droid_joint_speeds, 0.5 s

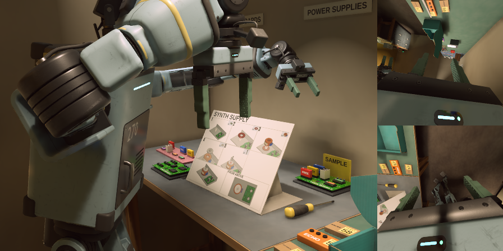R joints 125 67 -82 108 -70 115 -99, 368 -370 394, 0 0 -100, -57 -82 0, 110. L joints 102 48 -76 80 -56 61 -44, 588 187 362, 27 -78 -56, 94 34 -1, 56. Torso joints 503. Base. Camera 409 -1051 518, -15 97 -20, 99 15 -5

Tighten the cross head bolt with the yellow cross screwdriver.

[-0.01, 0.00, -0.01, 0.00, -0.01, -0.01, 0.00, 0.00, 0.43, -0.64, -0.61, -0.06, -0.96, -0.52, 1.72, 0.49, 0.003, 0.000, 0.000, 0.000]
